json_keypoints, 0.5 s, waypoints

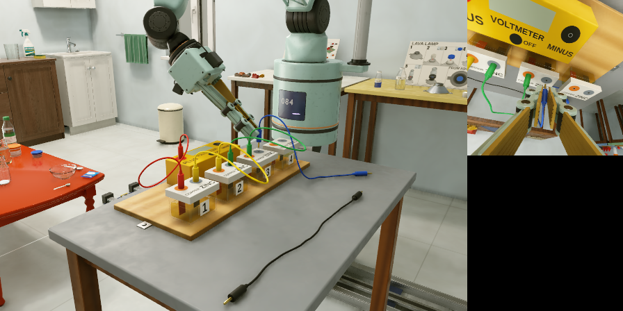R 775 221 130, -18 68 -71, -97 -25 0, 12. Camera 1572 746 388, -77 -55 -32, -59 81 0
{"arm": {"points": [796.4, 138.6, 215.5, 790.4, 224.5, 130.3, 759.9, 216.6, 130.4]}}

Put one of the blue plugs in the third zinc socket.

{"arm": {"points": [795.7, 137.2, 205.5, 784.2, 222.7, 121.4, 764.8, 217.7, 121.4]}}
